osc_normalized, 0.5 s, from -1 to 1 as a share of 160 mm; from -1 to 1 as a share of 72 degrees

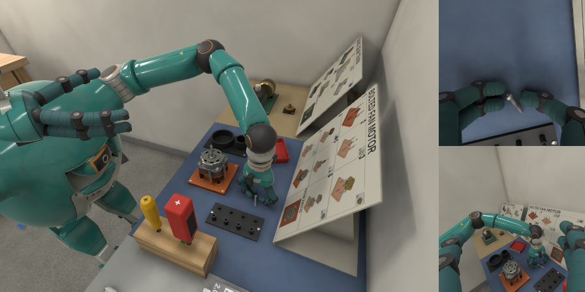R 385 -55 1213, 53 84 -9, 83 -54 -16, 126, tips 0 -75 146, 12 74 147, -12 74 147. L 600 137 799, 0 1 -100, 93 -38 -1, 16, tips 0 17 129, 12 -16 130, -12 -16 130. Base. Camera 697 -286 1387, -33 68 -66, 92 39 -6

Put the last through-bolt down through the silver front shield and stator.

[0.000, 0.000, 0.000, 0.000, 0.000, 0.000, -1.00, 0.000, 0.000, 0.000, 0.000, 0.000, 0.000, 0.000, 0.000, 0.000, 0.000, 0.000, 0.000, 0.000, 0.000, 0.000, 0.93, 0.000, -0.033, -0.003, 0.000, 0.043, 0.001, 0.000, 0.044, -0.001, 0.000, 0.000, 0.000]
